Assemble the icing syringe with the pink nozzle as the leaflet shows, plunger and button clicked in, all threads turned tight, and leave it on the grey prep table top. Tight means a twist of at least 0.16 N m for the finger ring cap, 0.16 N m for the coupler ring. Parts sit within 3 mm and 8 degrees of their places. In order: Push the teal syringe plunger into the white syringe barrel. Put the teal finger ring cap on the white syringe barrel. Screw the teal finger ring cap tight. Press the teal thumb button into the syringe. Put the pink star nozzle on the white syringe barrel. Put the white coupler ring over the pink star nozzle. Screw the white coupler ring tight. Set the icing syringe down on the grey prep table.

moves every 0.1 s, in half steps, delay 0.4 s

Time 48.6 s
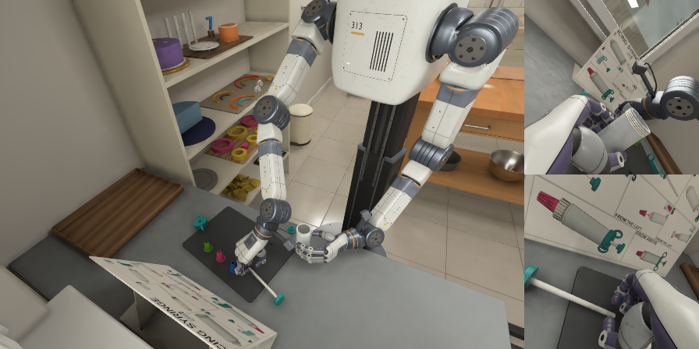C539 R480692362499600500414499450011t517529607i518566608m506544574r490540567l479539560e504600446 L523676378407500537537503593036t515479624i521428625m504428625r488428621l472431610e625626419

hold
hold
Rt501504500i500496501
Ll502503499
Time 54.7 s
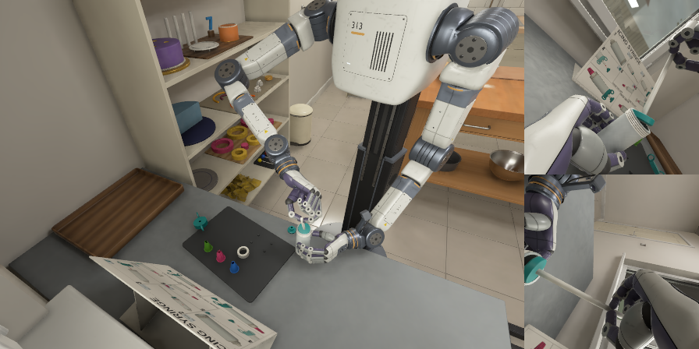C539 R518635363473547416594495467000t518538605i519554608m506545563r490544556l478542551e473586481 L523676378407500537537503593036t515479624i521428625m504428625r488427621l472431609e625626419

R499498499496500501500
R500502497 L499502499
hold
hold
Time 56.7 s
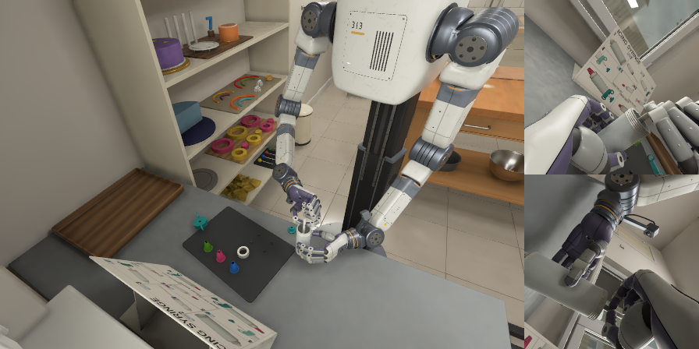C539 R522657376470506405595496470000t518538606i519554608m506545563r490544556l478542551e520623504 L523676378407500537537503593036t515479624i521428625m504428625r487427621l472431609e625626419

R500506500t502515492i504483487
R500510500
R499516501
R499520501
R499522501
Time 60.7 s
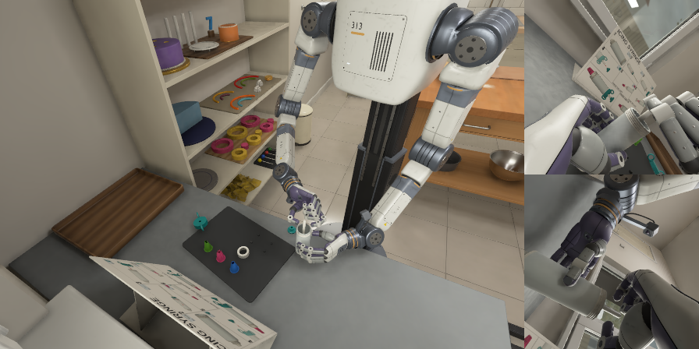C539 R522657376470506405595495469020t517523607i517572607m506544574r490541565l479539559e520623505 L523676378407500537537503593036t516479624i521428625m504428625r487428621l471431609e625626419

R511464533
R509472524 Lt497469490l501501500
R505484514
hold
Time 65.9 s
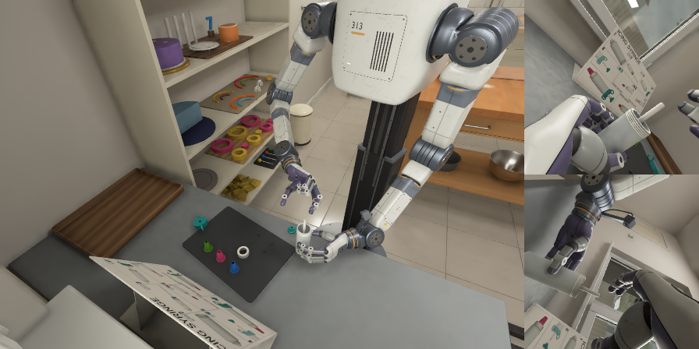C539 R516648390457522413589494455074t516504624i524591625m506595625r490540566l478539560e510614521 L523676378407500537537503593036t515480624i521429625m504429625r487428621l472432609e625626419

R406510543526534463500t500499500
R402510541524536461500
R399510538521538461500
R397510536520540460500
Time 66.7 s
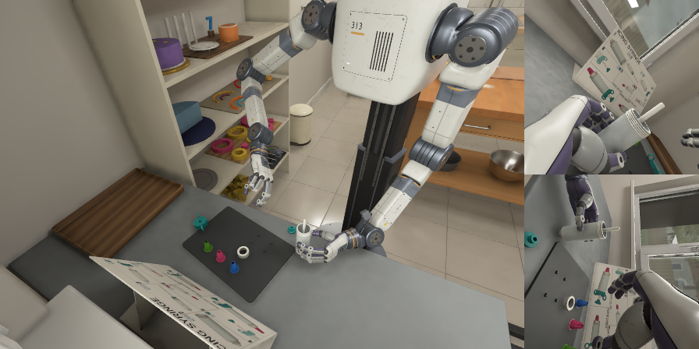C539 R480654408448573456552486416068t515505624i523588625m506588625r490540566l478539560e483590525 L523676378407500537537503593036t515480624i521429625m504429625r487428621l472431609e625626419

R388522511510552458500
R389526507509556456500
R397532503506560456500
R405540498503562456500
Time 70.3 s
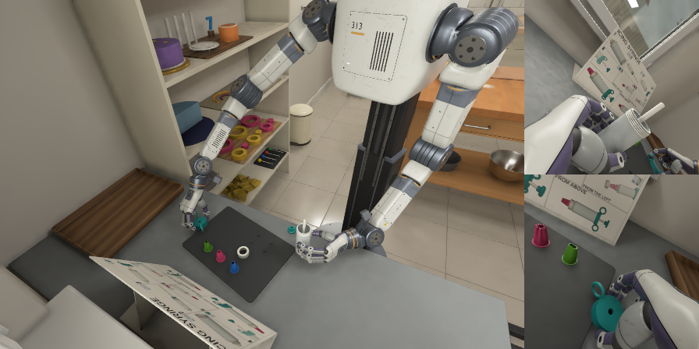C539 R428692415513598489439499421050t515514624i524579625m506579625r490540566l478539560e480596488 L523676378407500537537503593036t515480624i521429625m504429625r487428621l472431609e625626419

Rt501525495i499488498m500492497
R501496499500498500500t501522496r500500497
R501472499500494500500t501522495i499488498m500488497r500500497l501500497
R503446497500486500500t501522496
R514430495501458501500r500500497
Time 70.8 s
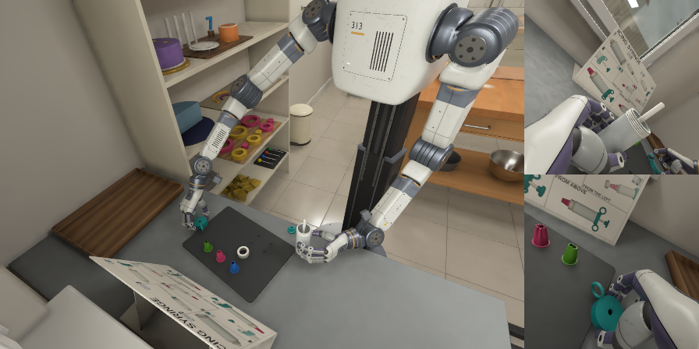C539 R428692415513598489439499421046t515516624i524577625m506577625r490540564l479539557e480596488 L523676378407500537537503593036t515480624i521429625m504429625r487428621l472431609e625626419

R532428490503430503500t502522496r500500497l500500498 Lt500468490r501505499
R554428482503412506500
R573430473501408504500m500489497r499501497l500501498
R589434470501412504500
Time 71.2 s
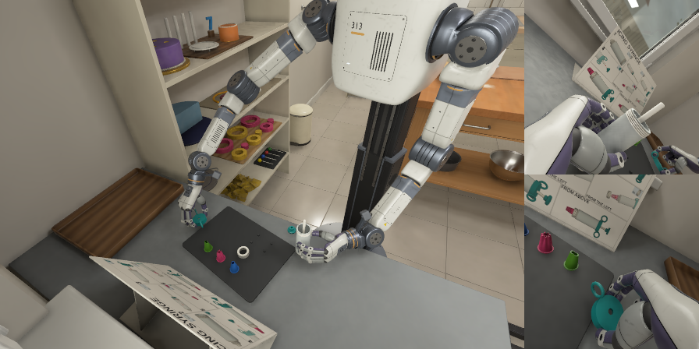C539 R429685415514599490444499417046t515516624i524577625m506576625r491540561l480539555e477593492 L523676378407500537537503593036t515480624i521429625m504429625r487428621l472431609e625626419

R595440467500420503500
R599448466500428503500r500501499l500501499
R599450463500434503500
R602452460500436503500e491484470
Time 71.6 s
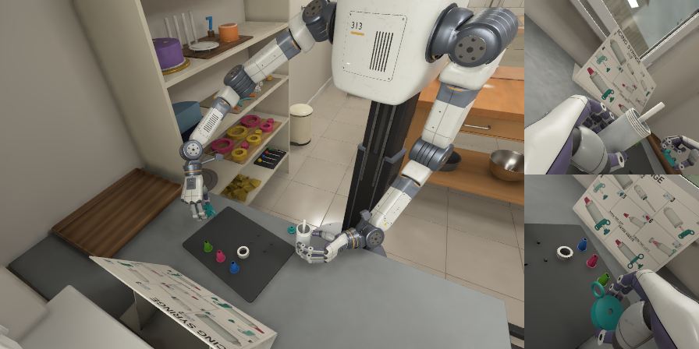C539 R440672411513599500498500400046t515516624i524577625m506576625r490540558l479540553e474589495 L523676378407500537537503593036t515480624i521429625m504429625r488428621l472431609e625626419

R602454460500438503500r500501499l500501499e492484461
R602456460499440501500e496488455
R602458460499442501500e499492449
R601460459499442501500
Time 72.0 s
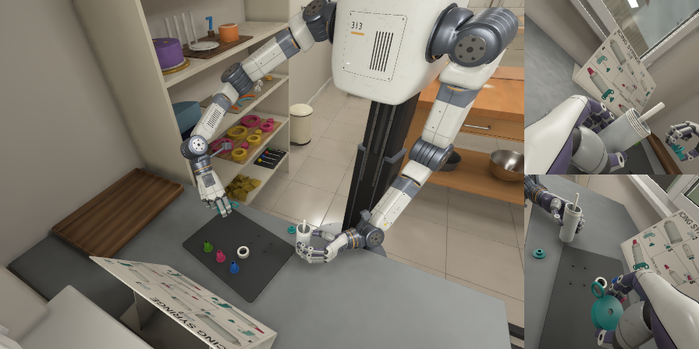C539 R459661405508600505545500411046t515516624i524577625m506576625r490541557l479541552e473586493 L523676378407500537537503593036t515480624i521429625m504429625r488428621l472431609e625626419

R599460457499440501500
R601462456499438501500
R601464456497438500500
R601468456497434500500e523488408
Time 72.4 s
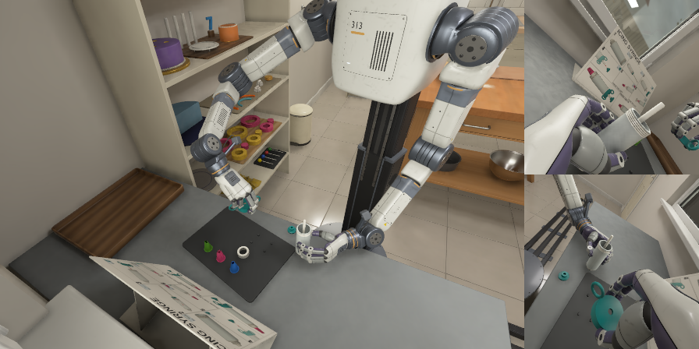C539 R479652397504600506577501436046t515516624i524577625m506576625r490542556l478542551e472584485 L523676378407500537537503593036t515480624i521429625m504429625r488428621l472431609e625626419

R601470456497430500500
R599478454497420500500
R597490454497410500500e564482378
R575514463497410500500e571480385
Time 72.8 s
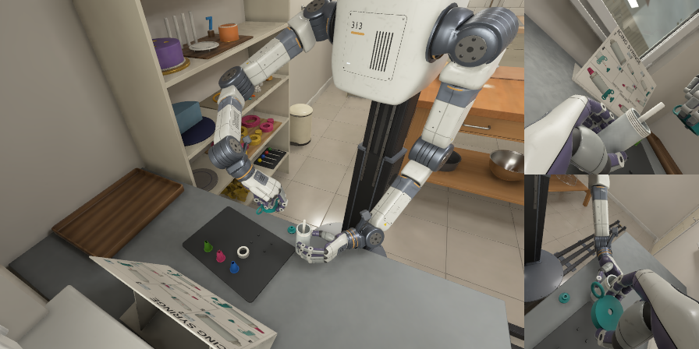C539 R502644388500600505598501480046t515516624i524577625m506576625r490542556l478542551e475582466 L523676378407500537537503593036t515480624i521429625m504429625r488428621l472431609e625626419

R551540475496418498500e573490408
R523542490497444500500
R509524498
R497504500500494500500
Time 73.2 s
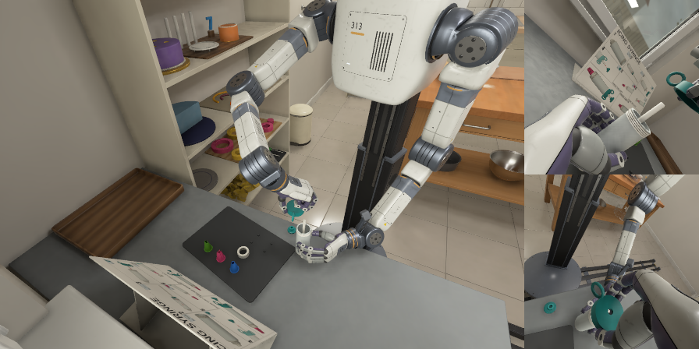C539 R518642380498600502595502531046t515516624i524577625m506576625r490542556l478542551e483580449 L522676378407500537537503593036t515480624i521429625m504429625r488428621l472431609e625626419

hold
R500500500
hold
hold
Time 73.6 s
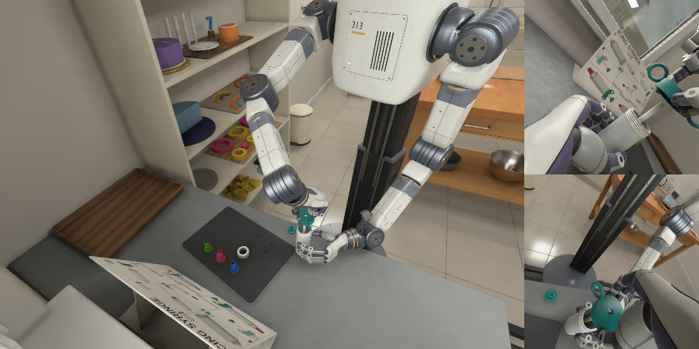C539 R523648378497600500580502560046t515516624i524577625m506576625r490542556l478542551e494579436 L523676378407500537537503593036t515480624i521429625m504429625r488428621l472431609e625626419

hold
R500502500
hold
hold
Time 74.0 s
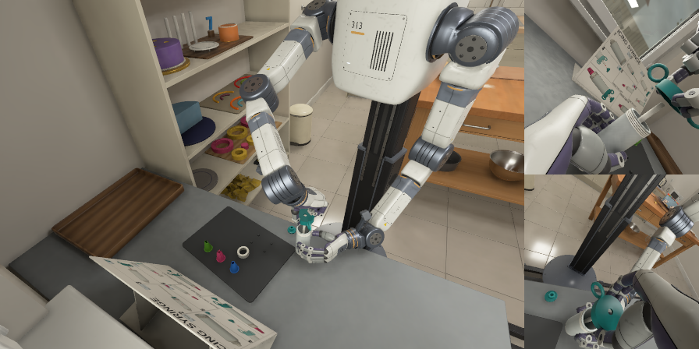C539 R523648378498600500580502560046t515516624i524577625m506576625r490542556l478542551e494579436 L523676378407500537537503593036t515480624i521429625m504429625r488428621l472431609e625626419

hold
R499508499
R499516499
R499522501
R501520501
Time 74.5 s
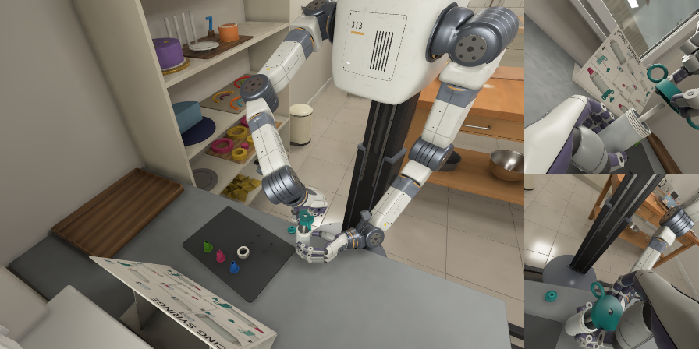C539 R523648378498600500580502559046t515516624i524577625m506576625r490542556l478542551e494579436 L523676378407500537537503593036t515480624i521429625m504429625r488428621l472431609e625626419

R500516500
R500512500
R499510501
R499510501
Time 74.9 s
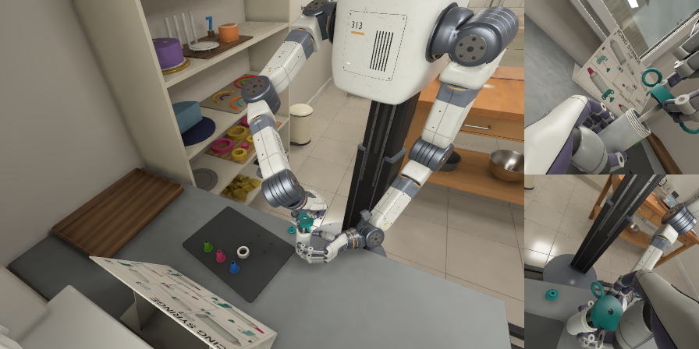C539 R523652378498600500580502559046t515516624i524577625m506576625r490542556l478542551e495581436 L523676378407500537537503593036t515480624i521429625m504429625r488428621l472431609e625626419

R499506499
hold
Ll501502500
hold
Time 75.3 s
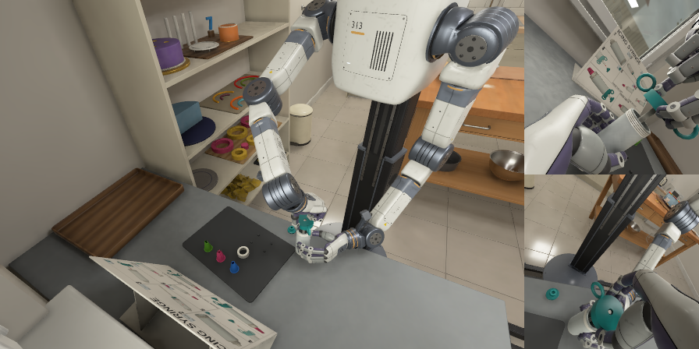C539 R523654378498600500580502560046t515516624i524577625m506576625r490542556l478542551e496581436 L523676378407500537537503593036t515480624i521429625m504429625r488428621l472431609e625626419

hold
hold
hold
R499498501
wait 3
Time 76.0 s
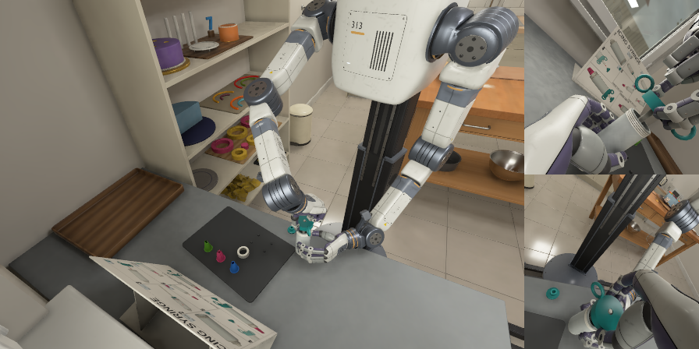C539 R523654378498600500580502559046t515516624i524577625m506576625r490542556l478542551e497582435 L523676378407500537537503593036t515480624i521429625m504429625r488428621l473431609e625626419

R499512499501500501500
R500522500
R500530500
R500528500
R500522500
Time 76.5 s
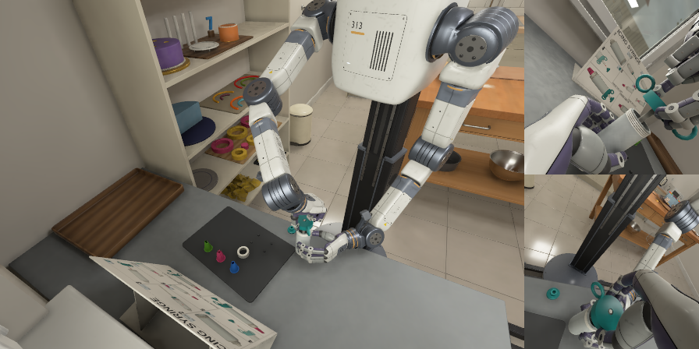C539 R523654378498600500580502559046t515516624i524577625m506576625r490542556l478542551e497582435 L523676378407500537537503593036t515480624i521429625m504429625r488428621l473431609e625626419

R500514500
R500510500
R500510500501508501500
R500508500500544500500
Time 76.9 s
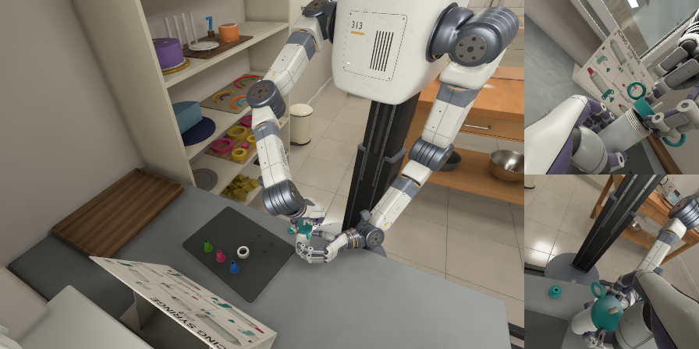C539 R523660378497600501580502560046t515516624i524577625m506576625r490542556l478542551e500584434 L523676378407500537537503593036t515480624i521429625m504429625r488428621l473431609e625626419

R499504499499584501500e441520568
R496504501497610500500
R494504503497618500500
R496504501497620500500e442524611
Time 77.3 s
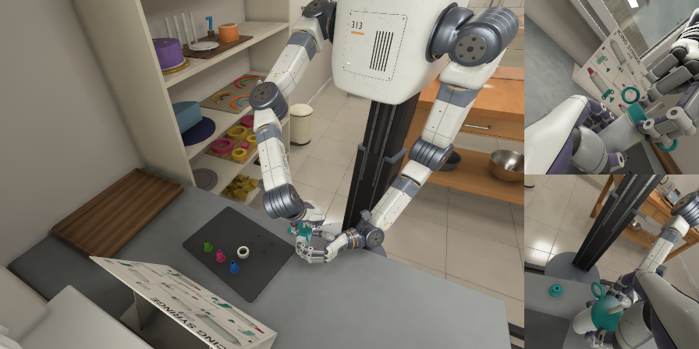C539 R523661378497600502583502556046t515516624i524577625m506576625r490542556l478542551e499585436 L523676378407500537537503593036t515480624i521429625m504429625r488428621l472431609e625626419

R499504501497616500500
R499502501497606500500
R500504503497598500500e483522576
R500504503497592500500
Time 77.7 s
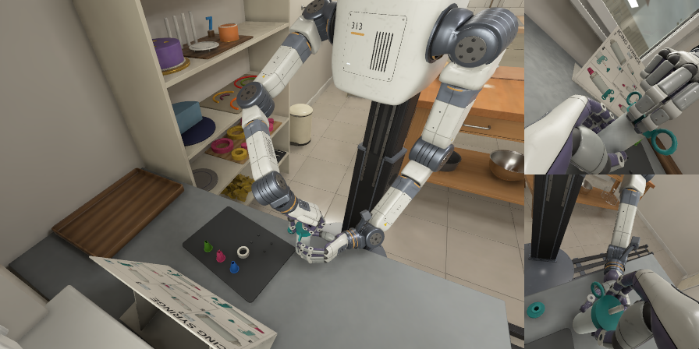C539 R522662378497600502599503487046t515516624i524577625m506576625r490542556l478542551e486590455 L522676378407501537537503593036t515480624i521429625m504429625r488428621l472431609e625626419

R501504501497590500500
R501504501497590500500
R501504501497598500500m500490498r499501500
R500504500497608500500
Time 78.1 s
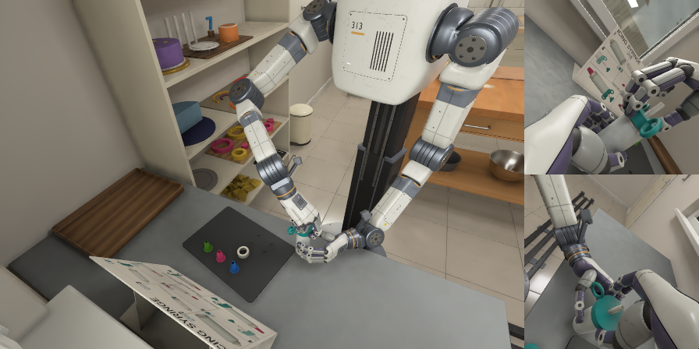C539 R522662378499600502567503426046t515516624i524577625m506576625r490542556l478542551e482594470 L523676378407500537537503593036t515480624i521429625m504429625r488428621l472431609e625626419

R500504500499616501500
R500504500499620501500
R500504500499620501500
R500504500499616501500e616546458
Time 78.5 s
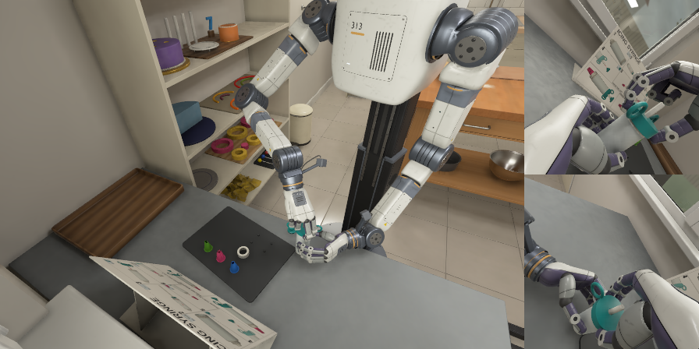C539 R522662378500600501510501400046t515516624i524577625m506576625r490542556l478542551e491606479 L523676378407500537537503593036t515480624i521429625m504429625r488428621l472431609e625626419

R501502501500582503500
R501502501500542503500t504523496m499490498
hold
hold
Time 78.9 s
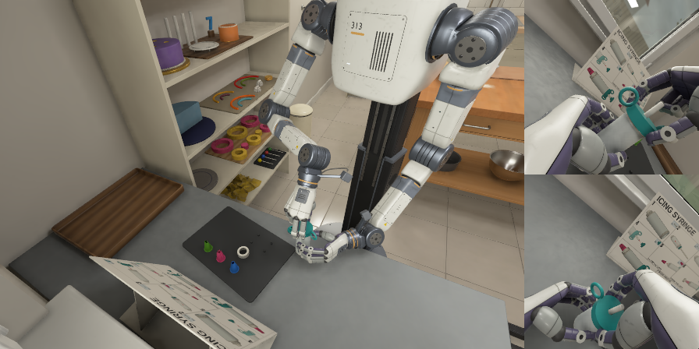C539 R522662378501600500444500417046t515516624i524577625m506576625r489543556l478542551e508617478 L523676378407500537537503593036t515480624i521429625m504428625r488428621l472431609e625626419

hold
Rt502514498i499493499m500494499
Rt500502500i500499500m500499500
Rt500498500i500502500m500502500
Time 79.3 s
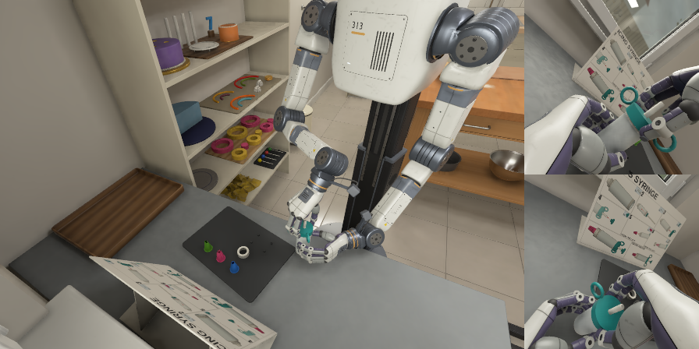C539 R523662379500600499417499444046t515516624i524577625m506576625r489543556l478542551e518620473 L523676378407500537537503593036t515480624i521429625m504429626r488428621l472431609e625626419

Rt500496500i500504500m500504500
Rt500493500i500507500m500508500r500499501l500499501
Ri500507500m500508500r500498504
Rt500496500i500504500m501505500r500499503l501498505
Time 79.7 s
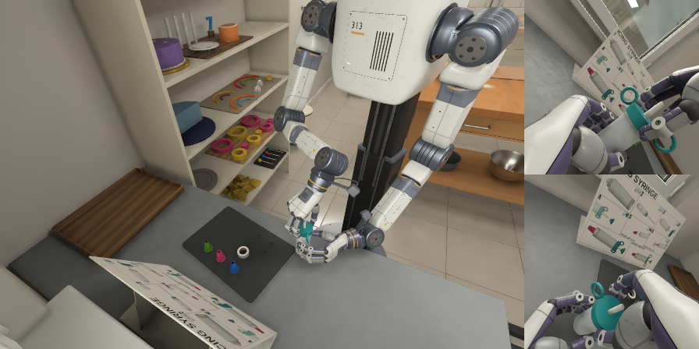C539 R523662379499600499417499444047t515515625i524578625m506577625r489543556l478542551e518620473 L523676378407500537537503593036t515480624i521429625m504429625r488428621l472431609e625626419

Rt500499500m501501500r500499507l501499504
Rt500501500l501498504
Rl501498503
R499494499r500500502l501499503
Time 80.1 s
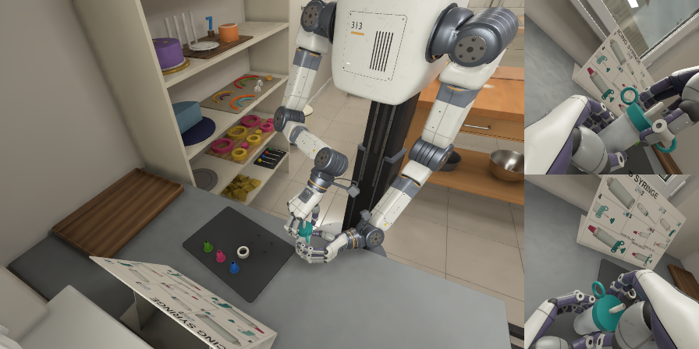C539 R523662379500600499417499443061t515508625i524585625m506585625r490541558l478541552e518620473 L523676378407500537537503593036t515480624i521429625m504429625r488428621l472431609e625626419

R499476499r500500502
R500460500
R500456500l500501501
R500464500500484500500
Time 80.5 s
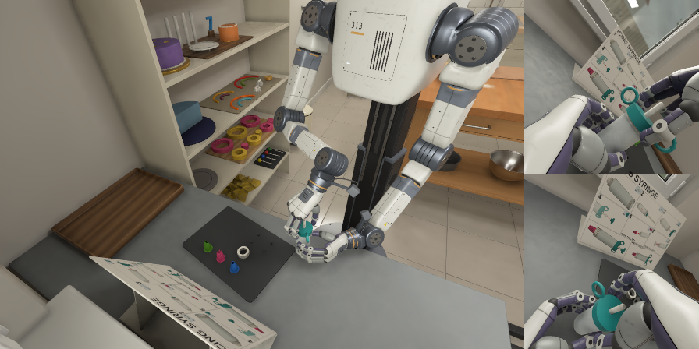C539 R523662379500600499418499443061t515509625i524585625m507585625r490541564l479538557e518620473 L523676378407500537537503593036t515480624i521429625m504429625r488428621l472431609e625626419

R499480499503444500500e441482522
R497494500503406500500l500500501e405466539
R497500500503388500500
R499500501501386499500
